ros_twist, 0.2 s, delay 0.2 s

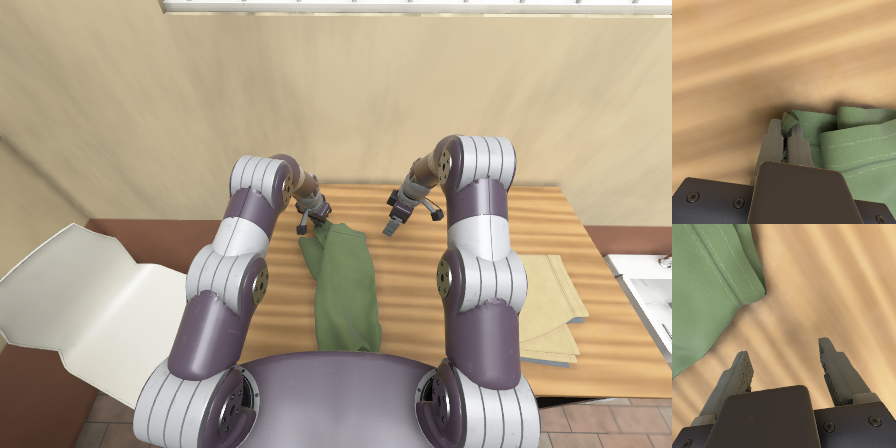R 559 -165 900, 8 19 -98, 91 -42 -1, 72. L 603 63 844, 23 -11 -97, -45 -89 0, 8. Base. Camera 19 0 1605, 60 1 -80, 1 -100 0

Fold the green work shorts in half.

right_twist: {linear: {x: 0.000, y: 0.000, z: 0.000}, angular: {x: 0.00, y: 0.00, z: 0.00}}
right_gripper: {position: 0.072}
left_twist: {linear: {x: -0.025, y: 0.152, z: 0.044}, angular: {x: -0.01, y: -0.01, z: 0.38}}
left_gripper: {position: 0.005}
cmd_vel: {linear: {x: 0.000, y: 0.000}, angular: {z: 0.00}}
